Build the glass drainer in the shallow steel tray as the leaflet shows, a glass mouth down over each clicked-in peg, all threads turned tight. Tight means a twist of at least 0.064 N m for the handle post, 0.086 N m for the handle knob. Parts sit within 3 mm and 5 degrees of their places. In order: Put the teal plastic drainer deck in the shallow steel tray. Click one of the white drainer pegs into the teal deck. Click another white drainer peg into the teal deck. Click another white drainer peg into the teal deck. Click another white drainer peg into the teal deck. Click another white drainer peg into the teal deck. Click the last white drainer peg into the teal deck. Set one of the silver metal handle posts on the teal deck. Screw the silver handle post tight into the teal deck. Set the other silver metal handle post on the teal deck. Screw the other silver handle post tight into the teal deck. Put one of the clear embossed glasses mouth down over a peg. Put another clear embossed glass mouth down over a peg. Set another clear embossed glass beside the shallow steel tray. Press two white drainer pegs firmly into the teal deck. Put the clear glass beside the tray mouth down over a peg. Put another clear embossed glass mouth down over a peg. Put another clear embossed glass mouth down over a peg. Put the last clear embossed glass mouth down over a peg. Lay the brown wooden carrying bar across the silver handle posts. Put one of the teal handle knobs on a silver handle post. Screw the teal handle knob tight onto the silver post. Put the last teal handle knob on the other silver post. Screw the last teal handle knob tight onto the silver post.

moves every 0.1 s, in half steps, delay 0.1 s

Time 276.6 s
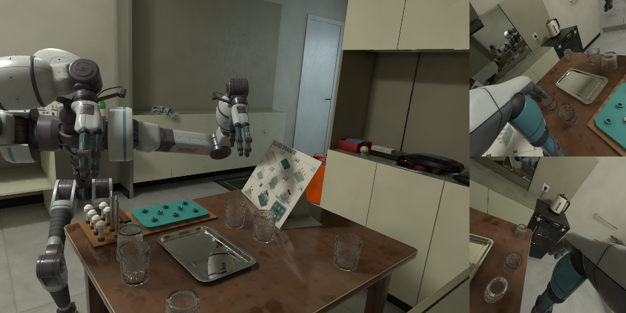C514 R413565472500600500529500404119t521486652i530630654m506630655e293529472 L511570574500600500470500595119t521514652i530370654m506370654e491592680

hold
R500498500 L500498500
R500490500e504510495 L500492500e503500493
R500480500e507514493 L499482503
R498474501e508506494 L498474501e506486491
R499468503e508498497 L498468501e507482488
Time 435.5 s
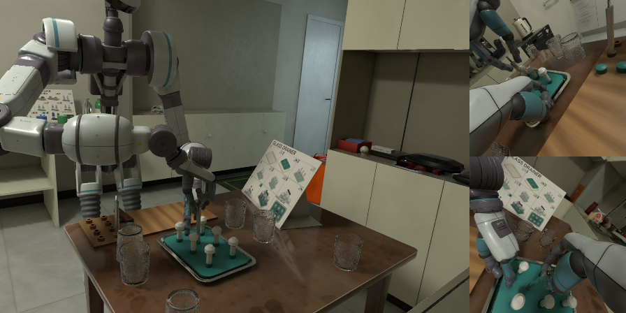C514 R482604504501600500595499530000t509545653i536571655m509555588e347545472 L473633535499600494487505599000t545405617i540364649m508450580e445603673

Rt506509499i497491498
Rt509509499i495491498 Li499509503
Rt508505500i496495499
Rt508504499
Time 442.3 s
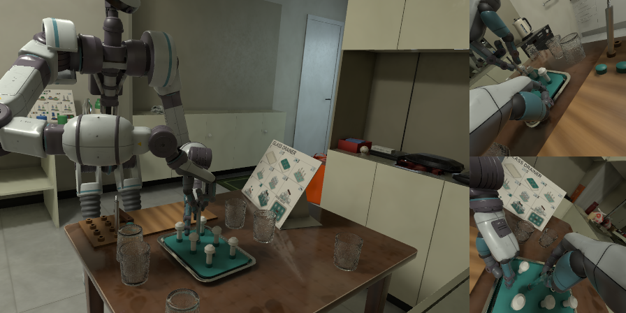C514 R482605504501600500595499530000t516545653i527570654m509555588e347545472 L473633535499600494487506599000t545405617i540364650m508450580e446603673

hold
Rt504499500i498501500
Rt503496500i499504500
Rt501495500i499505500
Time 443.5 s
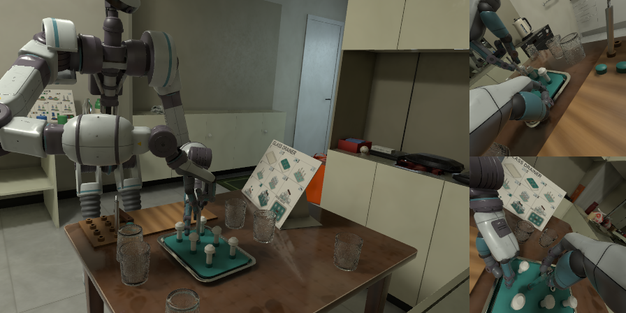C514 R482605504501600500595499530000t510550653i535565654m509555588e347545472 L473633535499600494487506599000t545405617i540364650m508450580e446603673

Rt509505500i497496499
Rt509504499
Rt509505499i497497498
Rt509505498i496496497
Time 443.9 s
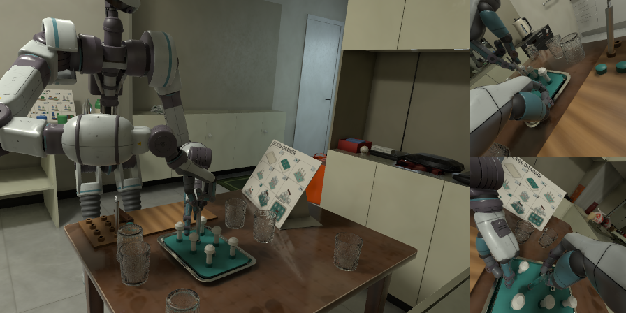C514 R482605504502600500595499530000t513548653i533567655m509555588e347545472 L473633535499600494487506599000t545405617i540364650m508450580e446603673

Rt510506498i495496497
Rt511506497i496495497
Rt511507497i496494497
Rt510508497
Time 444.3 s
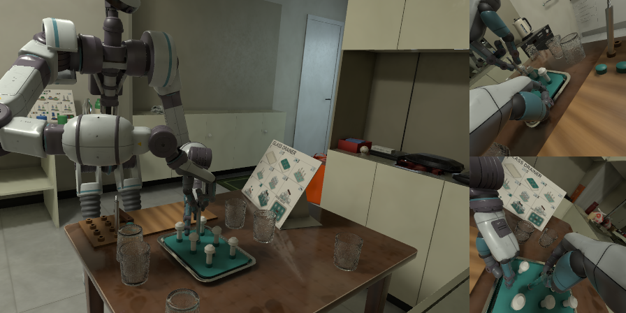C514 R482605504501600500595499530000t518545653i527571654m509555588e347545472 L473633535499600494487506599000t545405617i540364650m508450580e446603673

Ri499492498
Rt503498500i499502500
Rt502495500i499505500
Rt499495500i500504500
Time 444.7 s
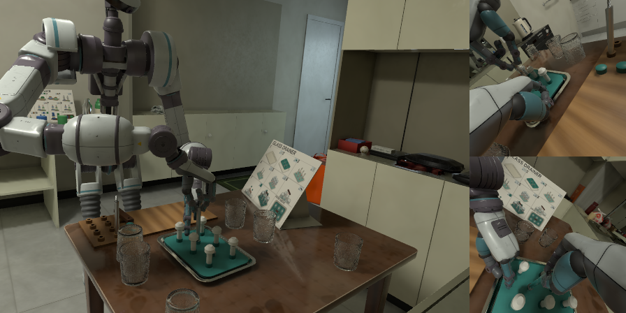C514 R482605504502600500595499530002t522542653i524574655m509555588e347545472 L473633535499600494487505599000t545405617i540364650m508450580e446603673

Rt494498500i505502500
Rt488503500i510497500
Rt487507500i512494500
Rt491508500i508493500
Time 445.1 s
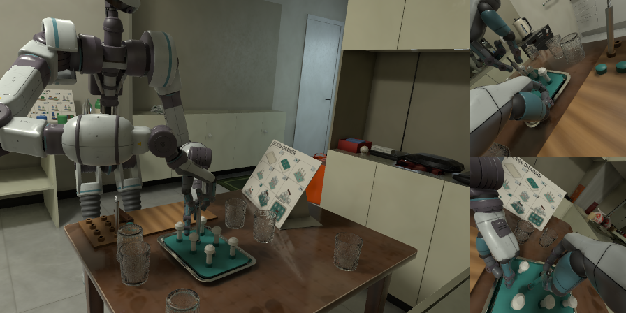C514 R482605504501600500595499530001t511542653i534573655m509555588e347545472 L473633535499600494487505599000t545405617i540364650m508450580e446603673

Rt499508500i502492499
Rt506509499i496491498
Rt509509499i495491498
Rt509505500i496495499
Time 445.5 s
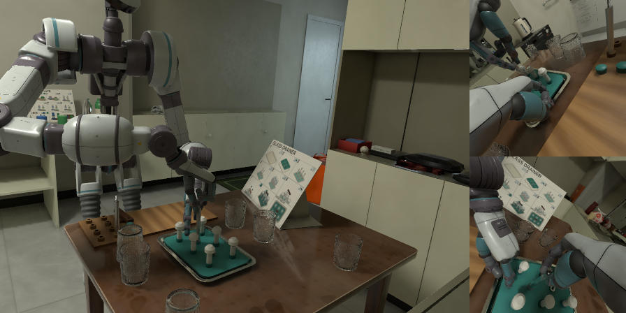C514 R482605504501600500595499530000t511550653i534565654m509555588e347545472 L473633535499600494487506599000t545405617i540364650m508450580e446603673

Rt508504499i497496498
Rt509504499i497496498
Rt509505498i496496497
Rt510506498
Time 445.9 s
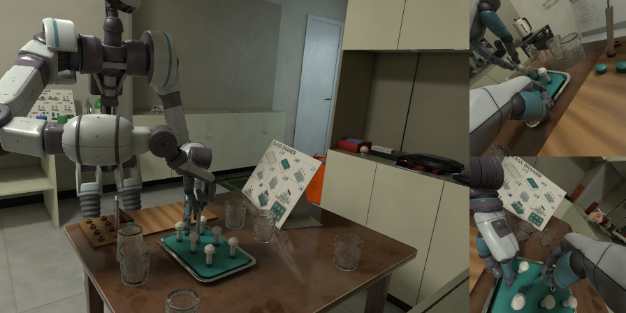C514 R482605504501600500595499530000t513547653i531567655m509555588e347545472 L473633535499600494487506599000t545405617i540364650m508450580e446603673

Rt511506497i496495497
Rt511507498i496494498
Rt511508497
hold
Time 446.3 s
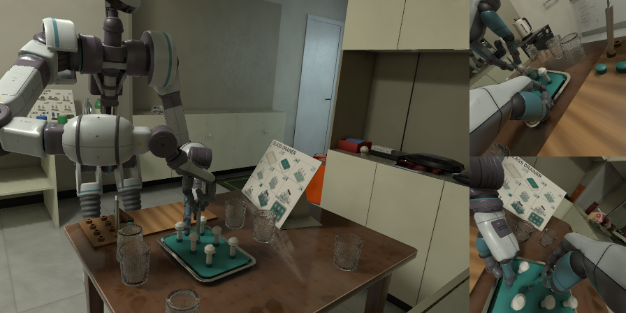C514 R482605504502600500595499530000t519544653i526571655m509555588e347545472 L473633535499600494487505599000t545405617i540364650m508450580e446603673

Rt504499500i499501500
Rt502496500i499504499
Rt501495500i499505499
Rt496497500i503503500
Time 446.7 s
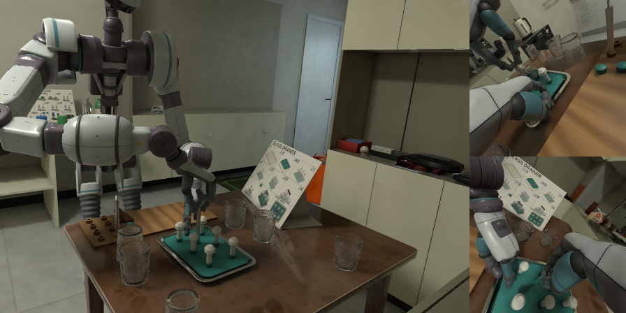C514 R482605504502600500595499530003t523541653i524575654m509555588e347545472 L473633535499600494487505599000t545405617i540364650m508450580e446603673

Rt490501500i508499500
Rt487506500i512495500
Rt489508500i510493500
Rt496508500i504493500
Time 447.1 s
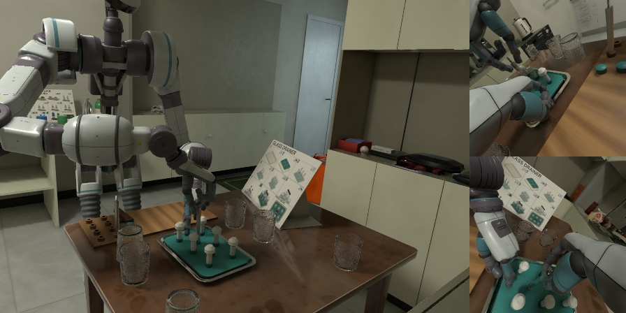C514 R482605504501600500595499530000t510544653i536572655m509555588e347545472 L473633535499600494487505599000t545405617i540364650m508450580e446603673

Rt503508499i498491498
Rt508509499i495490498
Rt509506499i495494498
Ri497496499
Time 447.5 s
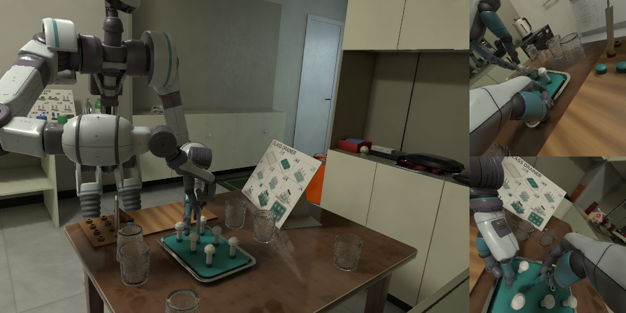C514 R482605504502600500595499530000t511549653i534565654m509555588e347545472 L473633535499600494487506599000t545405617i540364650m508450580e446603673

Rt508505499i497496498
Rt509505499i497496498
Rt510505498i496496497
Rt511506497i496495497
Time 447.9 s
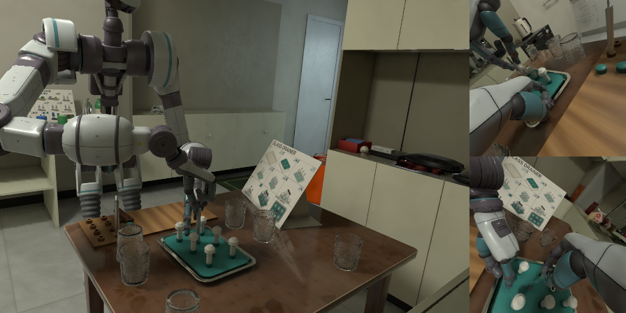C514 R482605504501600500595499530000t513547653i531568655m509555588e347545472 L473633535499600494487506599000t545405617i540364650m508450580e446603673

Rt511507497i496494497
Rt511508497i497493497
hold
Rt505500500i498501500
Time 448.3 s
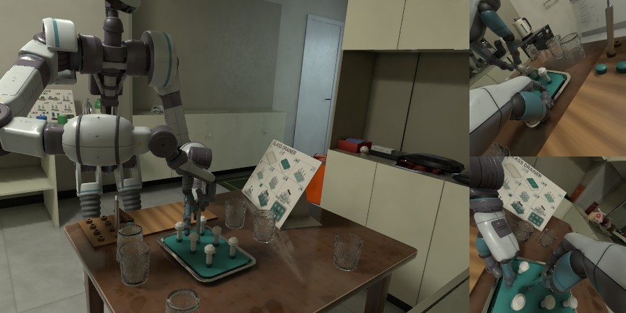C514 R482605504502600500595499530000t520544653i525571654m509555588e347545472 L473633535499600494487506599000t545405617i540364650m508450580e446603673

Rt503497500i499503500
Rt502495500i499505500
Rt498496500i501503500
Rt493499500i506501500
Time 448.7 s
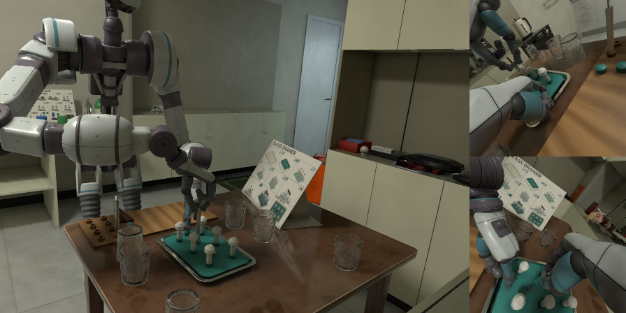C514 R482605504502600500595499530005t522540653i524576655m509555588e347545472 L473633535499600494487505599000t545405617i540364650m508450580e446603673

Rt488504500i511496500
Rt488508500i512493500
Rt493508500i507493500
Rt500508500i500492499 Li498510503
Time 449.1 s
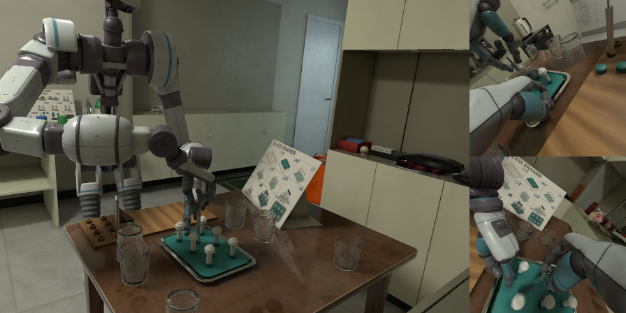C514 R482605504501600500595499530000t509546653i537570655m509555588e347545472 L473633535499600494487505599000t545405617i540364650m508450580e446603673

Rt506509499i495491498
Rt509509498i495491497
Rt509505499i497496498
R502502499i497496498
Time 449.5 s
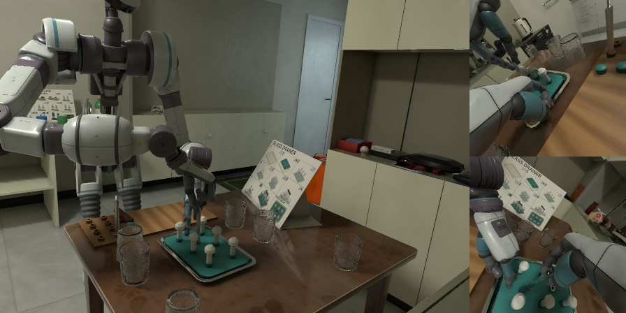C514 R482605504501600500595499530000t511549653i534565654m509555588e347545472 L473633535499600494488506599000t545405617i540364649m508450580e446603673

Rt509505499i497497498 Li499510504
Rt509505499i496496498
Rt510506498i496495498
Rt510506497i495495497 Li499510503
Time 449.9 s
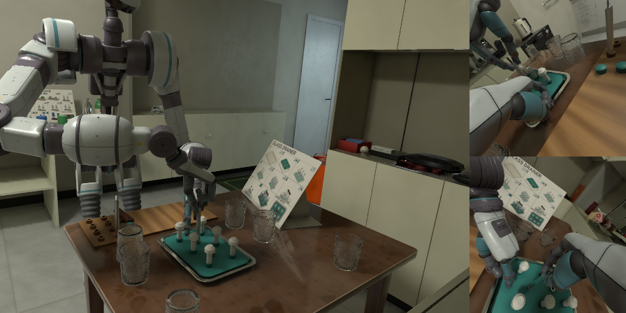C514 R482605504501600500595499530000t514546653i530569655m509555588e347545472 L473633535499600494488506599000t545405617i540364650m508450580e446603673

Rt511507497i496494497
Ri497493497
Rt509509498 Li499510503
Rt504498500i499502500
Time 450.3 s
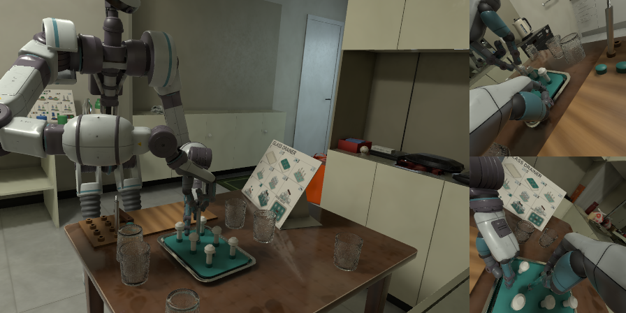C514 R482605504502600500595499530000t521544653i524572654m509555588e347545472 L473633535499600494488506599000t545405617i540364650m508450580e446603673

Rt502495500i499505500
Rt500495500i500504500
Rt495498500i505502500
Rt490502500i510498500
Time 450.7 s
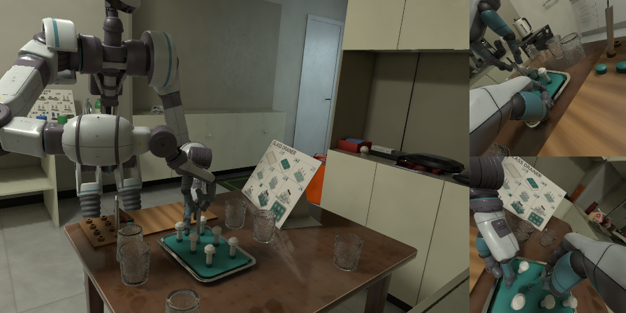C514 R482605504502600500595499530005t521540653i525576654m509555588e347545472 L473633535499600494488506599000t545405617i540364650m508450580e446603673

Rt487507500i512494500
Rt490508500i509493500
Rt497508499i503493499
Rt504509499i497492498
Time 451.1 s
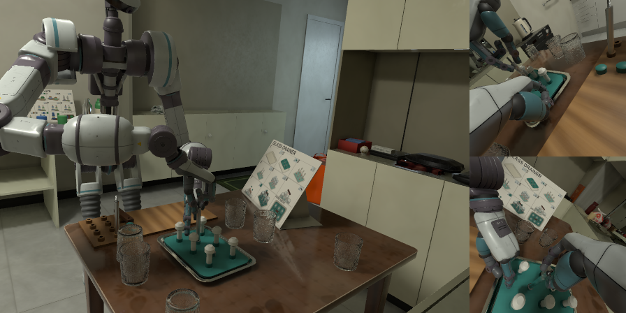C514 R482605504501600500595499530000t509547653i538569654m509555588e347545472 L473633535499600494488506599000t545405617i540364650m508450580e446603673

Rt508509499i494491498
Rt509505500i496494499
Ri497496499 Li500510503
Rt508504499i497496498
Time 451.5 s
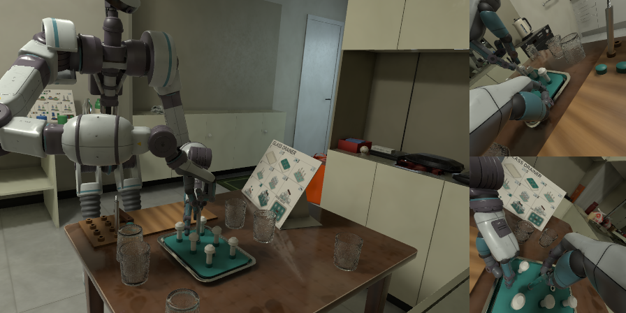C514 R482605504502600500595499530000t512549653i533566655m509555588e347545472 L473633535499600494487506599000t545405617i540364649m508450580e446603673

Rt509505498
Rt510505498i496496498 Li499510504
Rt511506497i496496497
Rt511507497i495495497
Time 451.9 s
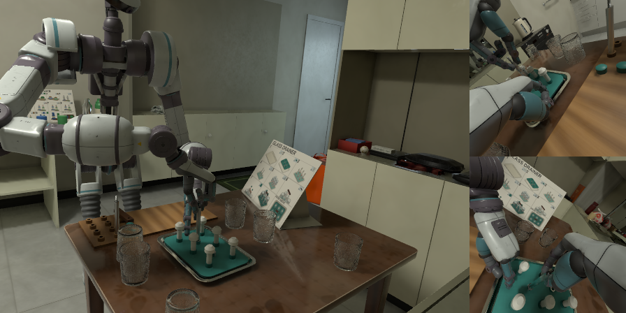C514 R482605504502600500595499530000t515546653i529569655m509555588e347545472 L473633535499600494487506599000t545405617i540364650m508450580e445603673

Rt510508497
R501502497t509509498
Rt504499500i498501500
Rt503496500i499504500 Li499510503
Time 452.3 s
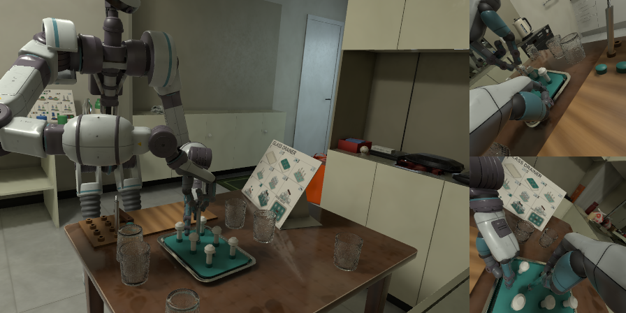C514 R482605504502600500595499530000t522544653i525572655m509555588e347545472 L473633535499600494487505599000t545405617i540364650m508450580e446603673

Rt501495500i499505500
Rt497497500i502503500
Rt491500500i507500500
Rt487505500i511495500
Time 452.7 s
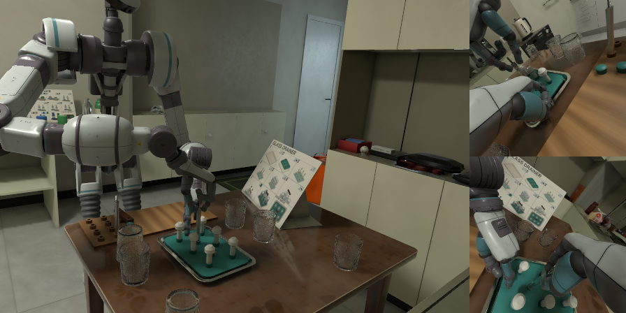C514 R482605504501600500595499530005t519540653i527576655m509555588e347545472 L473633535499600494487506599000t545405617i540364650m508450580e446603673

Rt488508500i511493500
Rt494508500i506493500
Rt502509499i500492498
Rt508509499i496490498 Li499510503
